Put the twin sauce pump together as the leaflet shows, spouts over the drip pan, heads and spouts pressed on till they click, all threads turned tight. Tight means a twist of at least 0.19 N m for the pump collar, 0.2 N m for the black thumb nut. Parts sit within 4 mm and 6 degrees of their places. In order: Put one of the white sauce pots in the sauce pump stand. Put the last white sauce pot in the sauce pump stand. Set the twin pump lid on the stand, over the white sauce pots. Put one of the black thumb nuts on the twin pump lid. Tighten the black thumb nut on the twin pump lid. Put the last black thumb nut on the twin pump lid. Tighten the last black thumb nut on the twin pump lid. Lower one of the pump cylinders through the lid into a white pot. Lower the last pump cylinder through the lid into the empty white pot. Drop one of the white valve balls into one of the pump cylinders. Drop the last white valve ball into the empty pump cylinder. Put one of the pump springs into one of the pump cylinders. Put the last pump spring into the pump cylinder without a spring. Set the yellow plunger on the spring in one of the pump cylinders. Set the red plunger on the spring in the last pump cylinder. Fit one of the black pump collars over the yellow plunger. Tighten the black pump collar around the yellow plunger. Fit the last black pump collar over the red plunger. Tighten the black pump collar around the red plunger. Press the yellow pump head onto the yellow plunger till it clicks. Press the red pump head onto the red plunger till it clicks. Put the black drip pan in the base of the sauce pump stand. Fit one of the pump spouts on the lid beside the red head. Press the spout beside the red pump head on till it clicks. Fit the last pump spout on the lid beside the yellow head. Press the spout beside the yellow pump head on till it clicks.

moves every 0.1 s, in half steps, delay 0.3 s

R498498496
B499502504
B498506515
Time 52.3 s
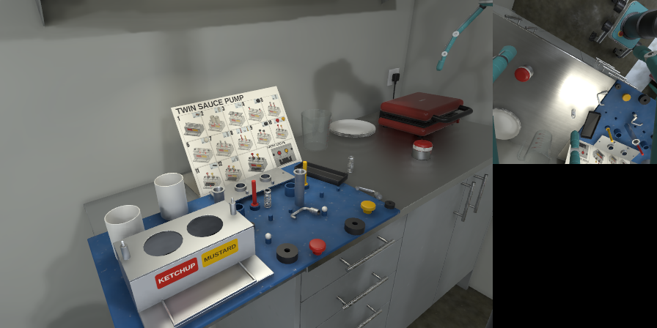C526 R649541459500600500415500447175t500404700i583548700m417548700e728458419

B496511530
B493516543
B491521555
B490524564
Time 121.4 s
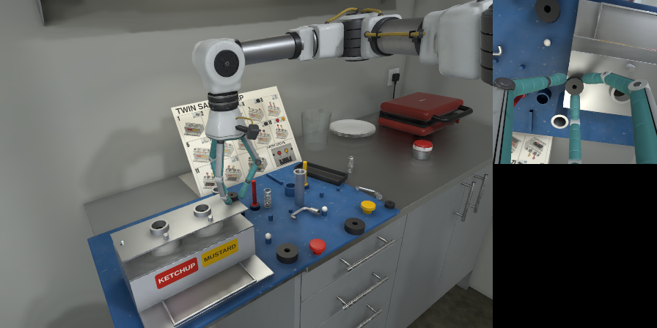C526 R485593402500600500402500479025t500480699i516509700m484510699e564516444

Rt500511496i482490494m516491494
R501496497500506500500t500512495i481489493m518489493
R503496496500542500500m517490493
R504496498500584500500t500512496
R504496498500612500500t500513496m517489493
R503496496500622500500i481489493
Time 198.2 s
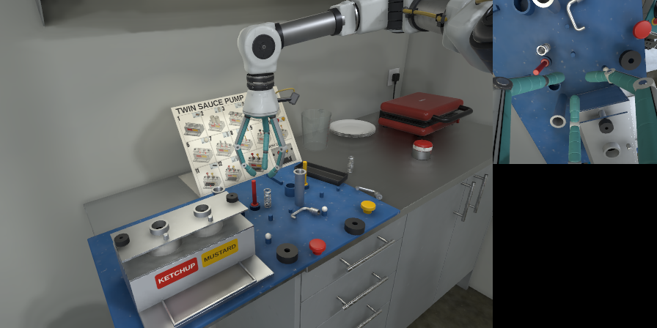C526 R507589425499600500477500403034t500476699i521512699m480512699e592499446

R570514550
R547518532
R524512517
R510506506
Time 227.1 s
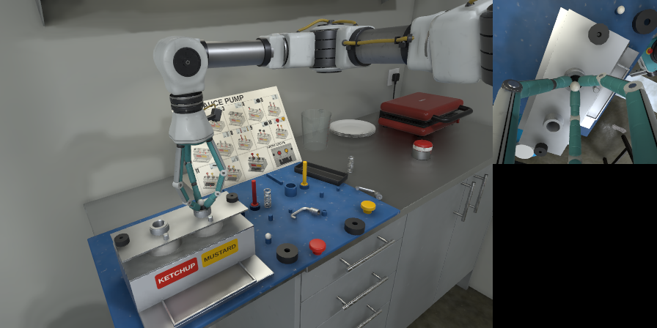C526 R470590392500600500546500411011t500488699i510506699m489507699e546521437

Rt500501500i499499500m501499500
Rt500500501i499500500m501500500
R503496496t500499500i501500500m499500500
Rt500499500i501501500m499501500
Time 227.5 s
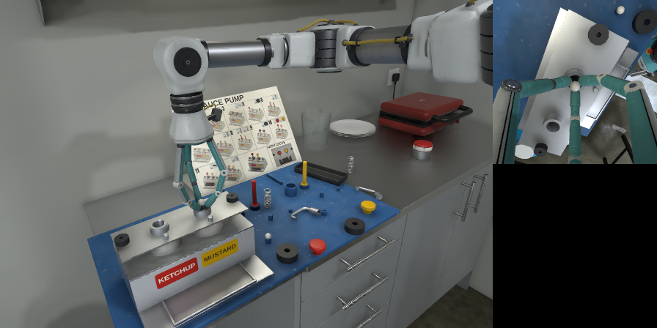C526 R470590392500600500546500411011t500488699i511506699m490507699e546521437

Rt500498500i502501500m498501500
Rt500497500i503501500m497502500
R502496499t500493500i506503500m494503500
Rt500494500
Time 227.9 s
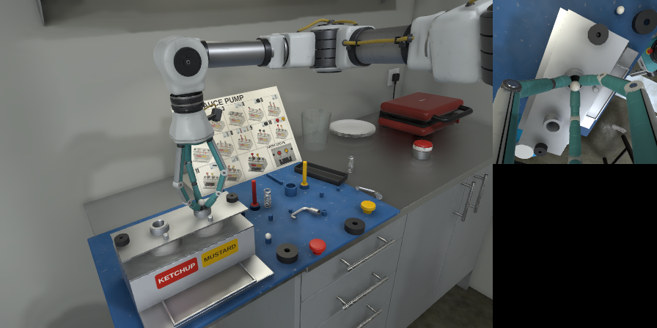C526 R470590392500600500546500411014t500487699i512507699m489507699e546521437

Rt500496500
Rm498501500
Rm499500500
hold
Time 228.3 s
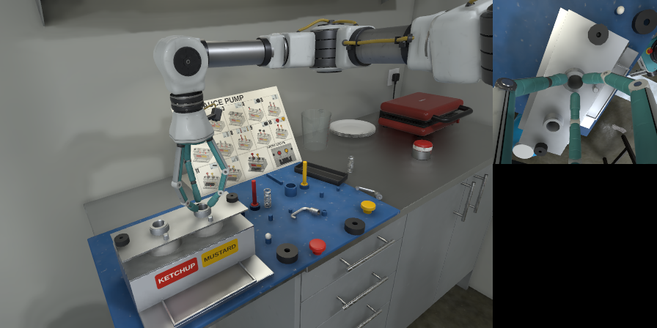C526 R470590392500600500546500411026t500480699i517510700m483510699e546521437

R508492498
R519480502
R538472508502494499500
R567476518502486499500
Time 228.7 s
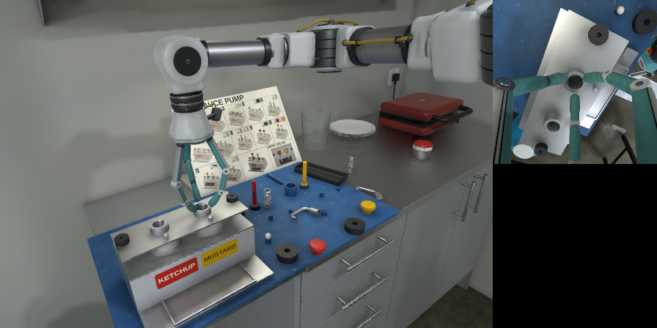C526 R470590392500600500546500411029t500479699i518510700m481511699e546521437

R591488526500480500500
R609498531500476500500
R609514531500476500500
R598538527500480500500
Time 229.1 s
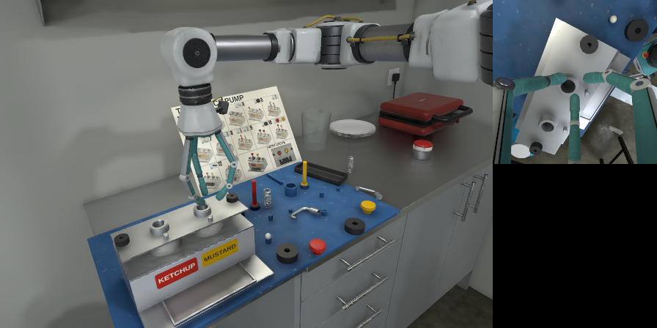C526 R476586394500600500550500413029t500479699i518510700m481511699e551519440

R583566523499484498500
R564588517499486498500
R548598512499490498500
R532598506500494500500
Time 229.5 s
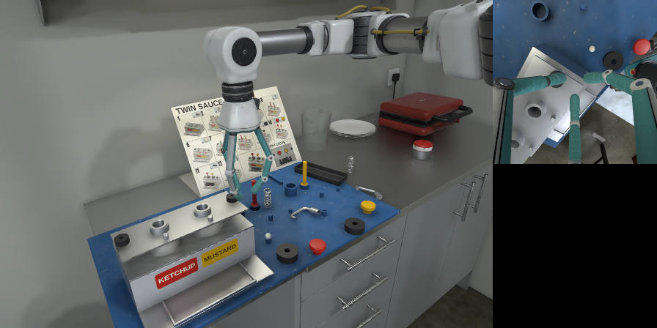C526 R495589400499600501561501421029t500479699i518510700m481511699e570515446

R521586503
R512566501
R505542497
hold
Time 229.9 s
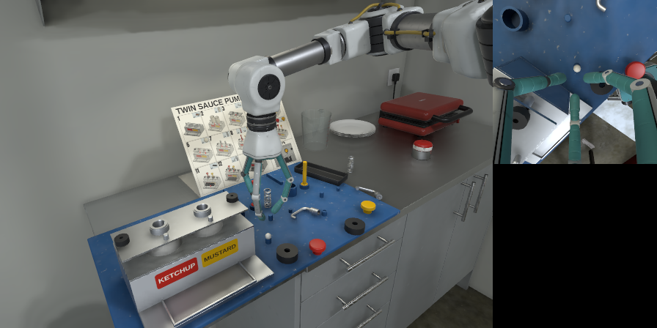C526 R504607402500600500567500426029t500479699i518510700m481511699e578514447

hold
R502498499
hold
hold
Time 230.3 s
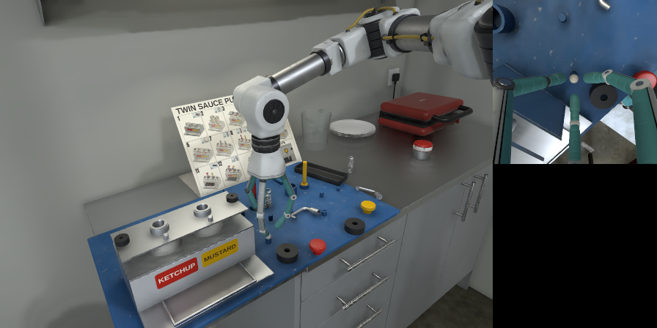C526 R506616403500600500567500426029t500479699i518510700m481511699e577515446

hold
hold
R500496496
hold
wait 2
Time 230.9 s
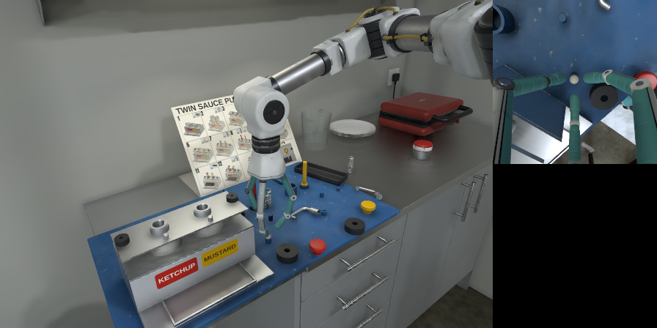C526 R506616403500600500567500426029t500479699i518510700m481511699e577515447

hold
R503506496500498500500
R503514496
R502524499
R502528499
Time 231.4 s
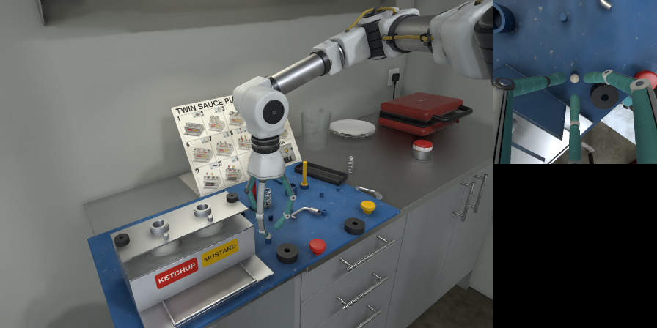C526 R505616403500600500567500426029t500479699i518510700m481511699e577515446

R502526499
R503518496
R503510496
hold
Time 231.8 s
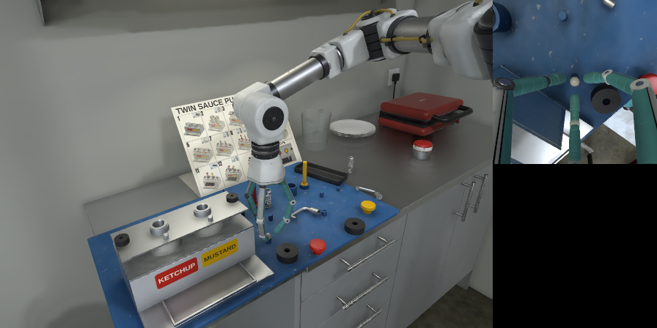C526 R505620403500600500568500426029t500479699i518510700m481511699e576516446

hold
hold
Rt500502500i497499500m502499500
Rt500505500i496497500m504498500
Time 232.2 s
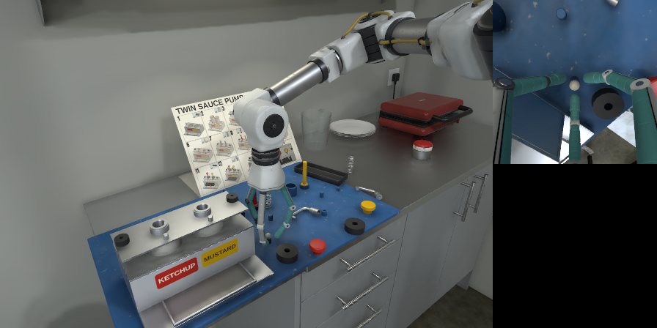C526 R505623403500600500568500426029t500479699i518510700m481511699e575517446

Ri496497500m504498500
Rt500505500i496497500m504498500
Rt500504500i497498500m504498500
Rt500504499i495497498m505497498
Rt500501500i499500500m501499500
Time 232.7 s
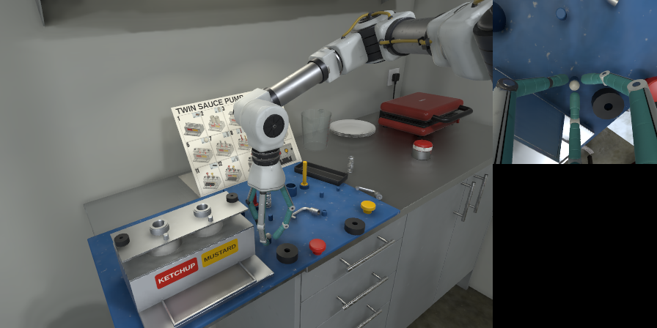C526 R505623403500600500568500426021t500483699i514508700m485509699e575517446

Rt500503499i496498499m503498499
R502494499t500504499i496498499m504498499
R502476499i495497499
R501452497
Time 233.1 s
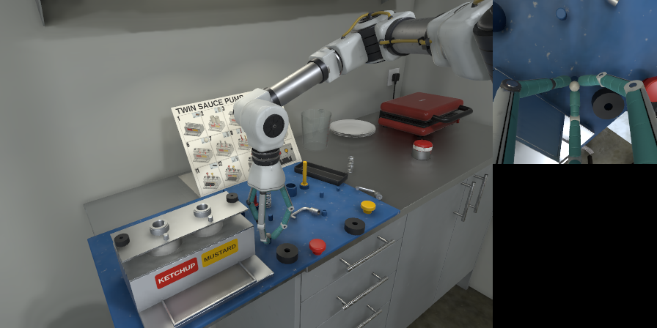C526 R505623403500600500568500426012t500487699i511506699m489506699e575517446

R500420496
R495398494i496498498
R483382488t500502499
R471378483i497498498m503498499
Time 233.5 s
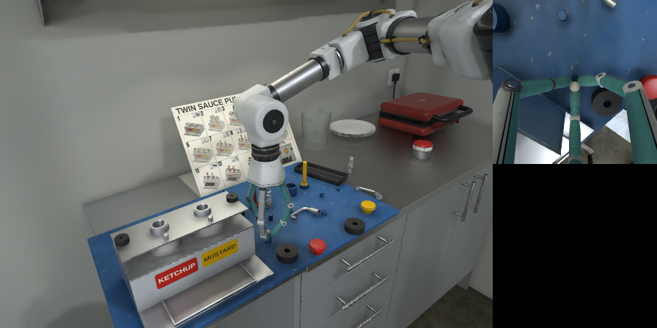C526 R505620403500600500568500426010t500488699i510506699m490506699e576516446

R452386475
R435400468
R412432457e401520480
R395464450
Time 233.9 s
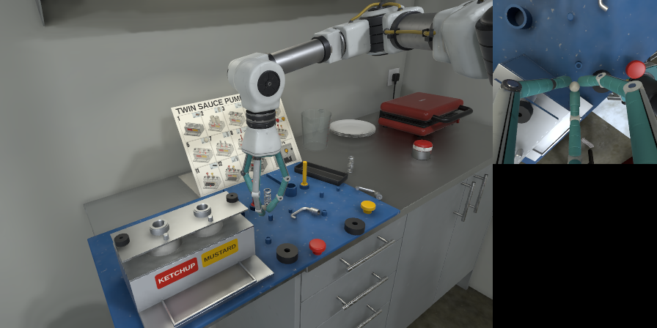C526 R502600402499600500568501426010t500488699i510506699m490506699e577513447

R384486446m504498499
R383494444
R384496442
R386498443
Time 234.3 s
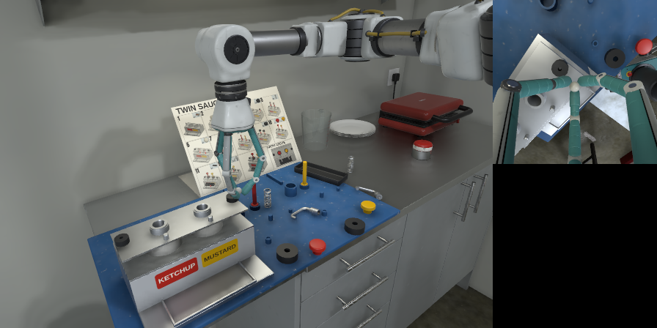C526 R487586395500600500568500426010t500488699i510506699m490506699e561517443

R391500447
R405504453
R434514466
R461522479
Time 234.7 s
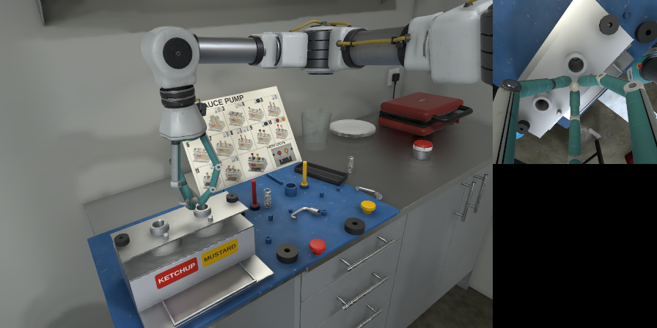C526 R465586385501600500568499426010t500488699i510506699m490506699e538522433

R485518492
hold
hold
hold
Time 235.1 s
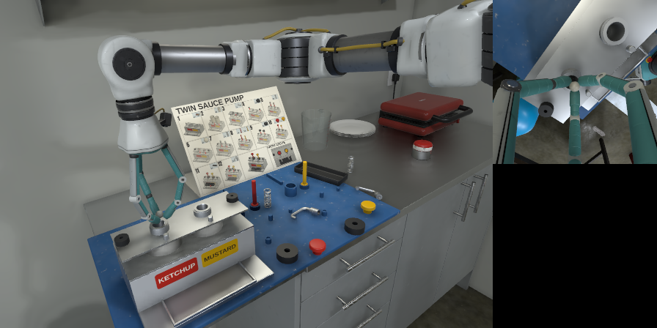C526 R450589379501600500568500426010t500488699i510506699m490506699e526524424

Rt500502500i497498499m502498499
Rt500501500i499499500m501499500
Rt500499500i501500500m500501500
Ri501501500m499501500
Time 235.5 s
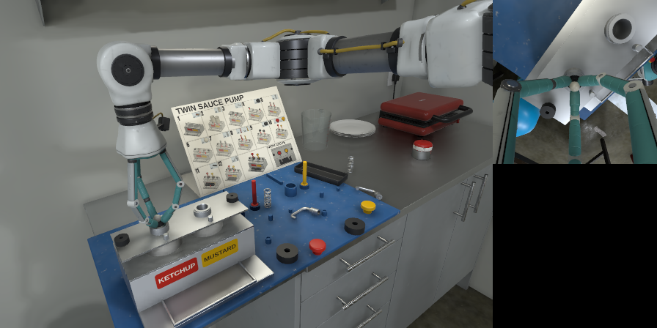C526 R450590379500600500568500426010t500488699i510506699m490506699e526524424

Rt500498500i502501500m498501500
Rt500497500i502502500m497501500
Rt500494500i506503500m494503500
Rt500492500i508505500m492505500
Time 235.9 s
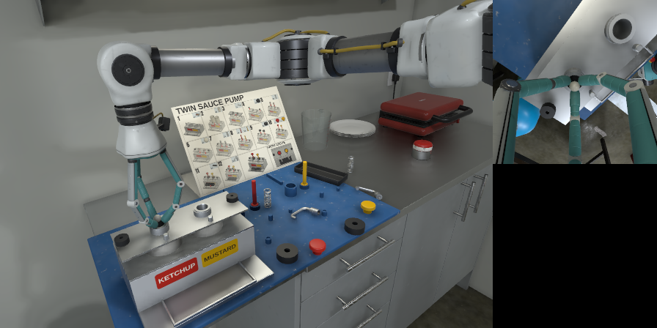C526 R450590379500600500568500426013t500487699i511506699m489507699e526524424

Rt500493500
hold
Ri502501500
R501496497
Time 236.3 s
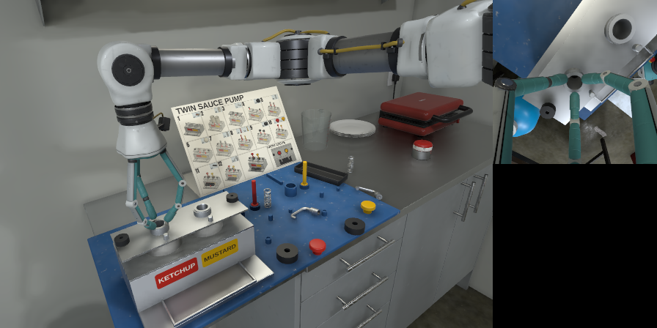C526 R450590379500600500568500426027t500480699i517510699m483510699e526524424

R504492498
R509478504
R520466513
R546470538e546482538
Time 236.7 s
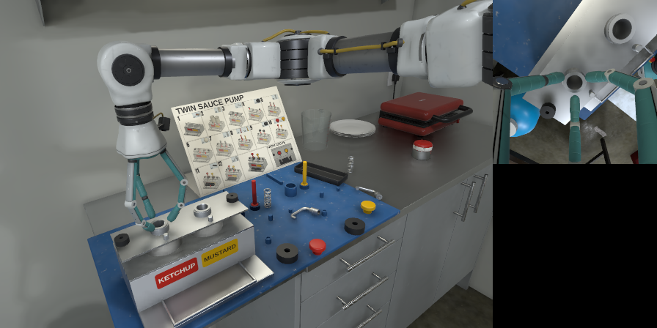C526 R450590379500600500568500426035t500476699i521512699m479512699e526524424

R572484560e575482556
R594500581
R604506587
R605510589
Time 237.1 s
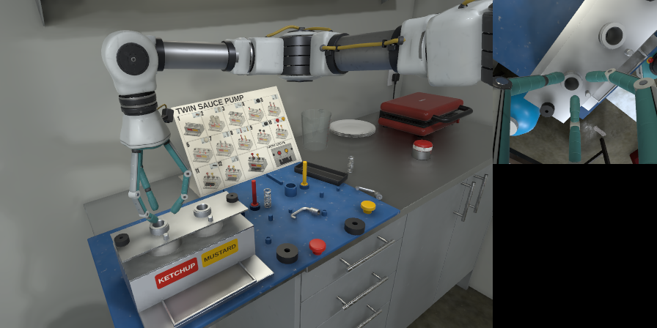C526 R453586381500600500568500426035t500476699i521512699m479512699e529522427

R604510587
R604510587
R605510589
R605510589
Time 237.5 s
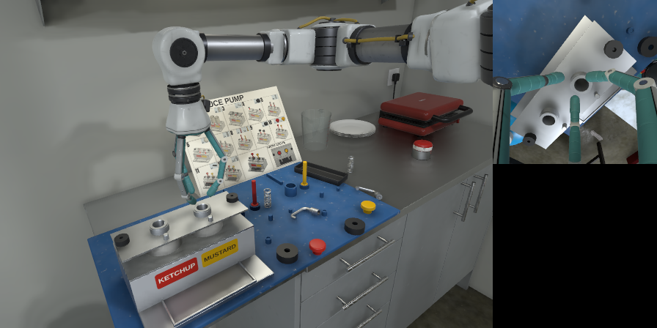C526 R470587397499600500568501426035t500476699i521512699m479512699e549520439

R602510588
R604510587
R602510588
R605510589e620460494
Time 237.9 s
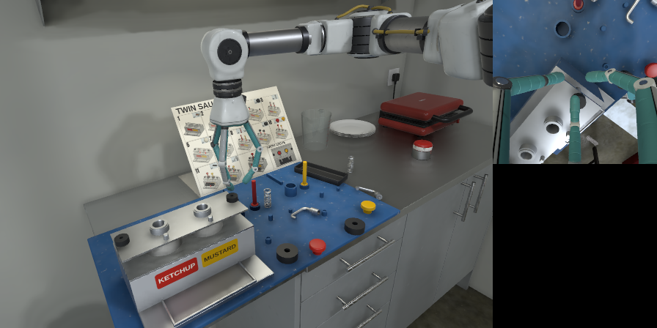C526 R489589414499600500568501426035t500476699i521512699m479512699e573514446

R605510589
R604510587
R604512587
R603512590
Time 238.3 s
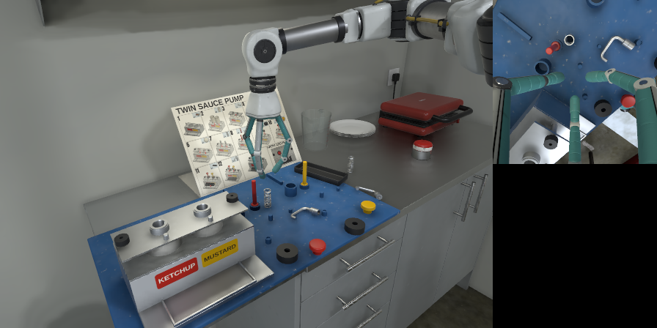C526 R508592431500600500568500426035t500476699i521512699m479512699e595506447

R603510590e582476472
R603512590e573484472
R602514588e567492473
R602520588
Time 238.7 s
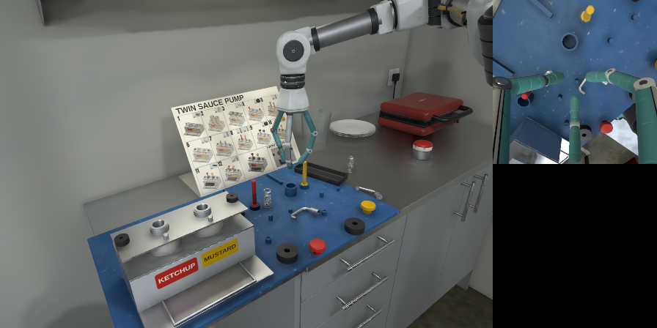C526 R527594447500600500568500426035t500476699i521512699m479512699e614499442

R601524586
R601528586
R599530587e531516487
R599532587e528522488
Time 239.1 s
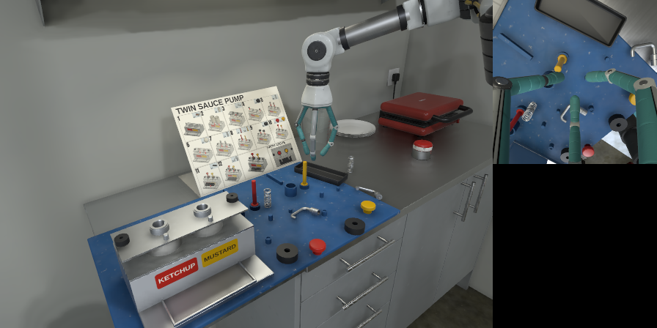C526 R546597464500600500568500426035t500476699i521512699m479512699e627496437

R598532585e521526492
R591530580e509530500
R580526570e504530503
R559526551e496528506
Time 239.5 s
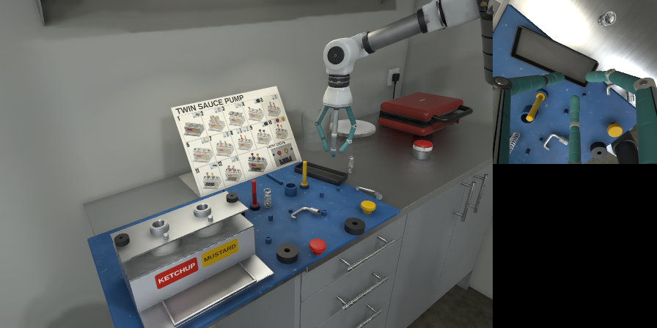C526 R565603480500600500568500426035t500476699i521512699m479512699e635497433

R539524534e491528509
R519516515
R506506504
hold
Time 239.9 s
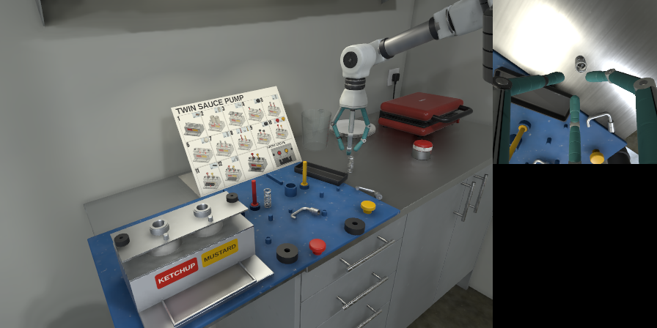C526 R580609494500600499568500426035t500476699i521512699m479512699e637501432

hold
hold
hold
hold
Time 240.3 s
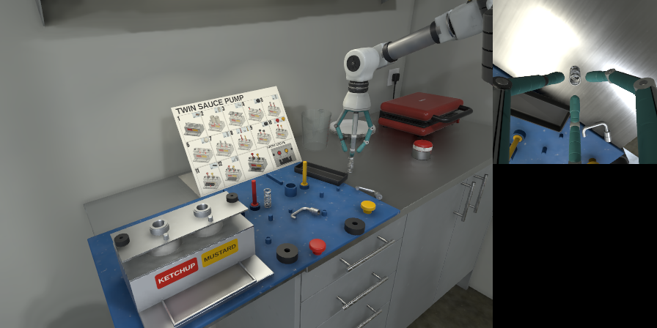C526 R583612496500600500568500426035t500476699i521512699m479512699e637503432

R496496497
hold
hold
R496498497
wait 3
R500504496500502500500
R502512495
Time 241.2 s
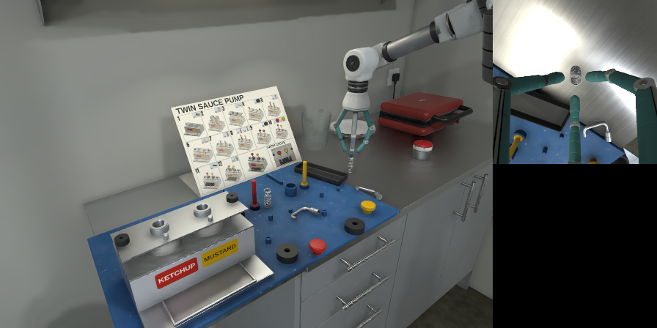C526 R582611496500600500568500426035t500476699i521512699m479512699e637503433

R502522495
R500526496
R500522496
R498516496
hold
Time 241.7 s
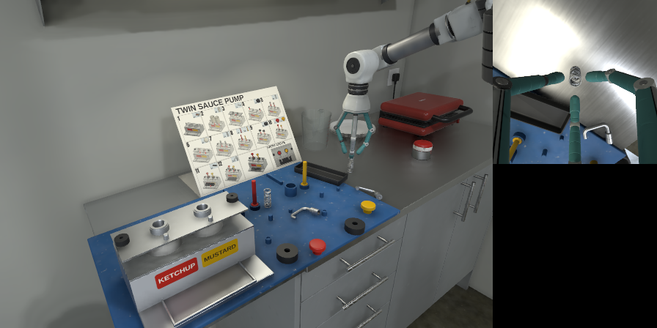C526 R583614496500600500567500426035t500476699i521512699m479512699e637504433

hold
hold
Rt500502500i499499500m502499500
Rt500504500i497498500m504498500
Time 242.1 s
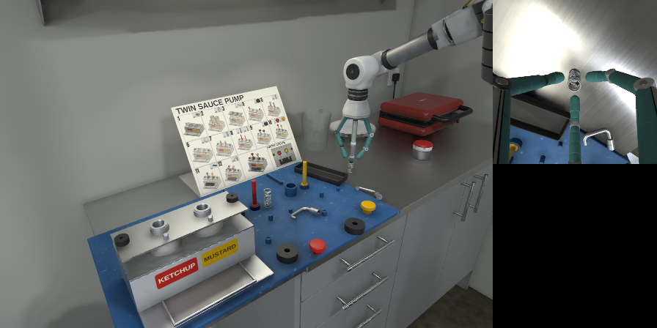C526 R583618496500600500567500426035t500476699i521512699m479512699e636505433

hold
Rt500504500i497498500m504498500
Rt500504500i497498500m504498500
Ri497498500m503498500
Rt500504500i497498500m503498500
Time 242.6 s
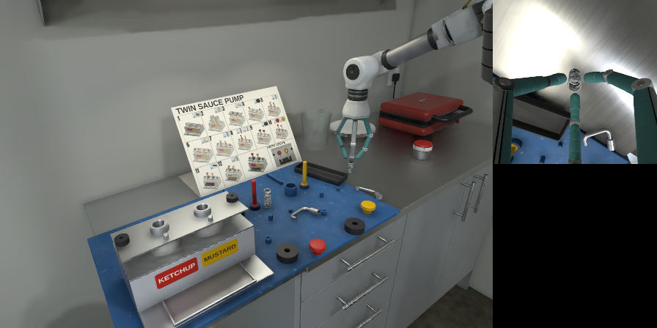C526 R583618496500600500567500426028t500480699i518510699m483510699e636505433

Ri497498500m503498500
Rt500504500i497498500m504498500
Rt500500501i499500500m501499500
Rt500504499i495497498m506496498
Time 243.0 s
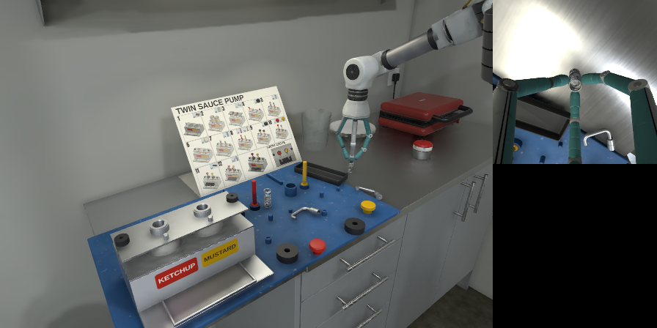C526 R583618496500600500567500426019t500485699i515508699m487508699e636505433

Rt500508496i489494496m511493495
R497496495t500511495i487493495m514492494
R490480489
R481462480t500509497m512492495
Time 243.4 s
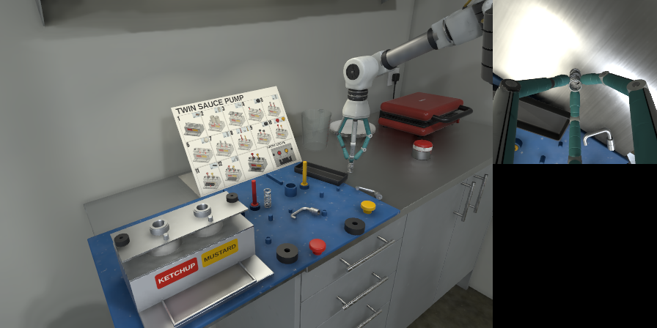C526 R583618496500600500567500426017t500485700i514508699m488507700e636505433

R461448461i487492495
R440442443e492478502
R422444425e488478504
R413450416e479486511
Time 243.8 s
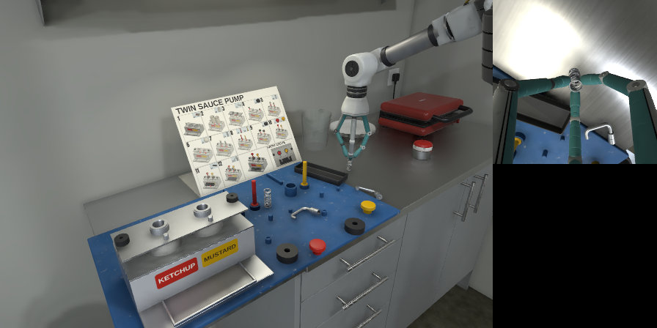C526 R581614494500600500567500426015t500487698i513508699m489507699e637503433

R410456413
R407460412
R407462412
R406462410e455500522
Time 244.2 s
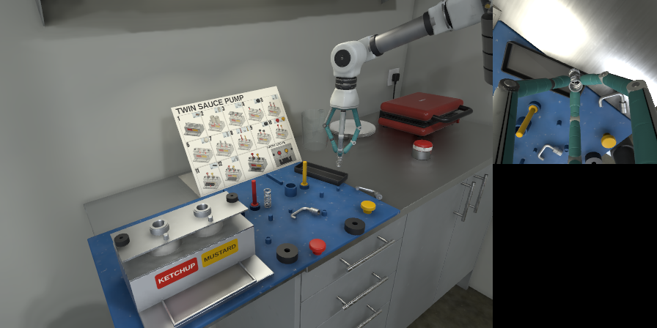C526 R567604481500600501567501426015t500487698i513508699m489507699e636498432

R406462410e452508524
R406462410e448514526
R407462412
R407462412
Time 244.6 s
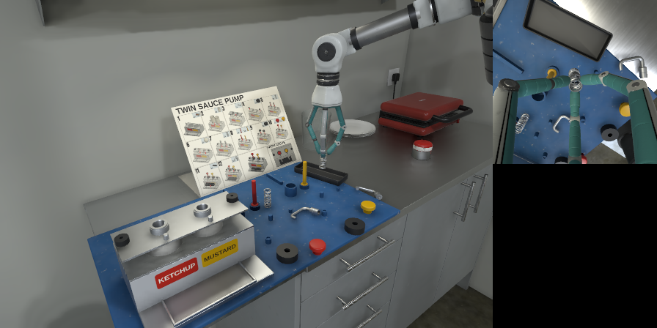C526 R550597465500600501567501426015t500487698i513508699m488507699e630495435

R409462411
R408464410t500508498m513493495
R408464410
R409462411
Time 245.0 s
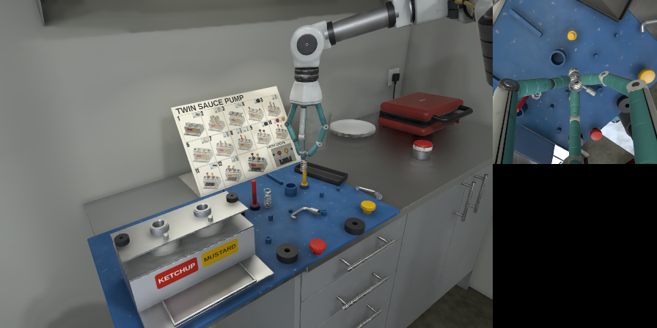C526 R532591449500600500567500426015t500487698i513508699m488507699e621496440

R409462411
R409462411
R409462411
R408462410
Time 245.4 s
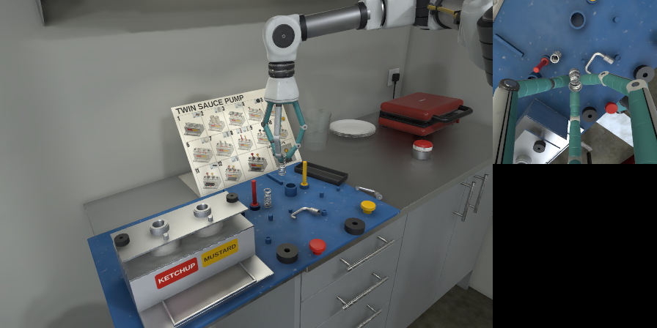C526 R515584434500600500567500426015t500486699i513507699m489507699e605501445

R408466410
R408470410
R408478410e375536477
R410486409
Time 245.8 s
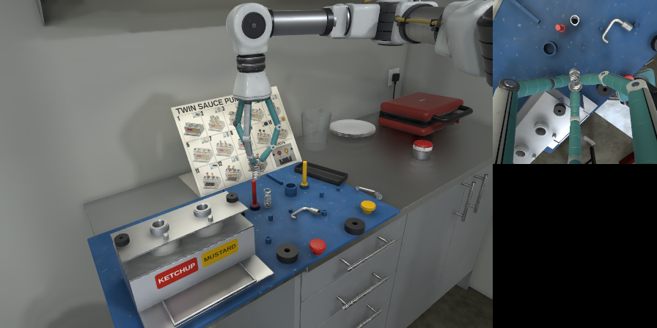C526 R498578418500600500567500426015t500486699i513507699m489507699e584509447

R415494415
R426502423
R445508443
R464512460
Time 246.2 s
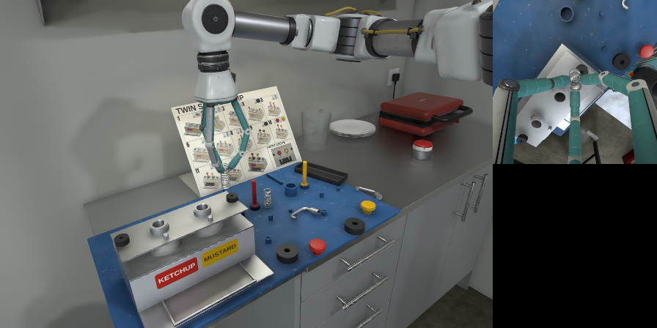C526 R480575402500600500567500426015t500486699i513507699m489507699e560516443

R483510479
hold
hold
hold
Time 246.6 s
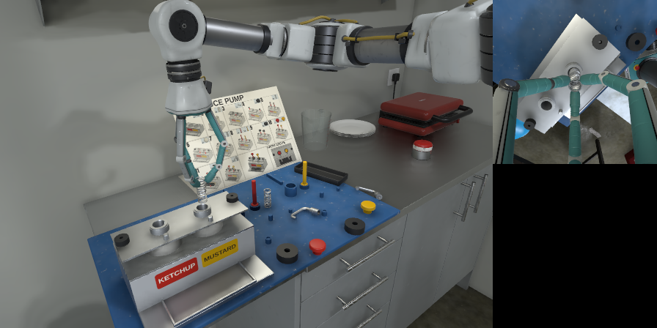C526 R470577392500600500567500426015t500486699i513507699m489507699e545520437

hold
hold
R505496497
R507496496
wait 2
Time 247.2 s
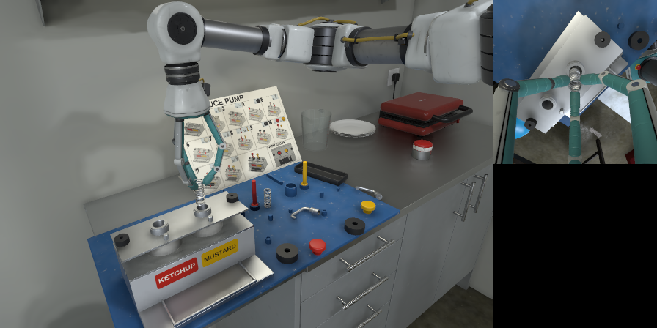C526 R469577392500600500567500426015t500486699i513507699m489507699e544521437

hold
R505498497500500504500
R512500496503498514500
R518502496504498522500
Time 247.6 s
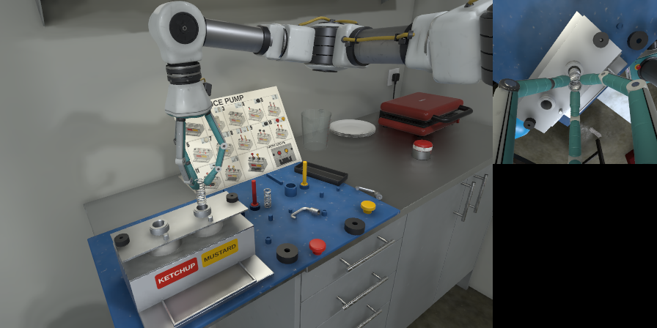C526 R470577392500600500567500426015t500486699i513507699m489507699e545520437

R521502492507500528500
R521504492507500528500
R515506490506500521500
R508506494
